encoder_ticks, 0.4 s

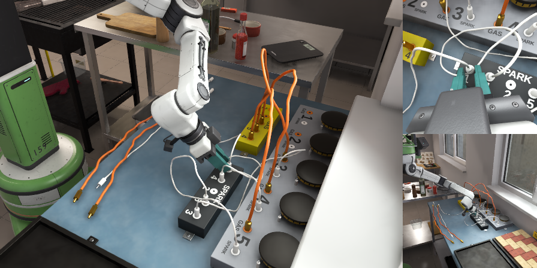R joints -35 62 103 91 -23 -82 -98, 866 -59 61, 53 31 -79, 50 -86 0, 22. Torso joints 591. Base. Camera 1153 -726 721, -37 70 -61, 88 48 1
1649,2751,3218,3078,1785,1111,931,22,591,0,0,2048

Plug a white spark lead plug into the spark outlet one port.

1639,2781,3218,3146,1756,1061,929,22,590,0,0,2048
